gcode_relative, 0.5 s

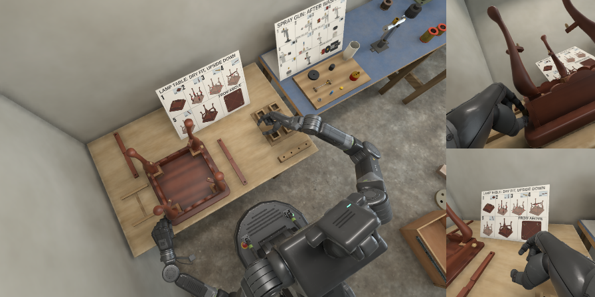R 532 -122 135, 10 70 -71, 99 -3 11, 20, tips 15 22 124, 15 71 125, 6 43 74, -10 40 66, -21 39 60. L 401 451 48, 74 -33 -59, -62 0 -78, 3, tips 15 -33 124, 16 -58 125, 7 -45 63, -10 -43 56, -22 -42 51. Base. Camera 239 257 1181, 27 -16 -95, -50 -87 0

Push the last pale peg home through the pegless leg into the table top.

T2 G91 G1 X-0.1 Y-3.7 Z0.6 A0.0 B0.0 C0.0 S0.0
